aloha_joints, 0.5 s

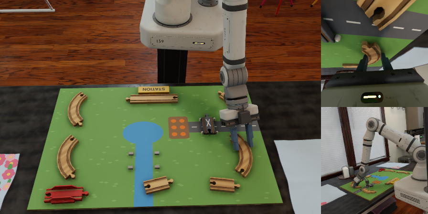R joints -27 48 116 10 -23 -4, 607 260 26, 59 23 -77, -35 94 0, 37. Torso joints 509. Camera 1204 45 828, -68 -6 -74, -8 100 0
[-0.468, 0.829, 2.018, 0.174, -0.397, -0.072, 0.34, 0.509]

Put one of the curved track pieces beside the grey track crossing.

[-0.449, 0.730, 2.078, 0.085, -0.356, -0.037, 0.26, 0.509]
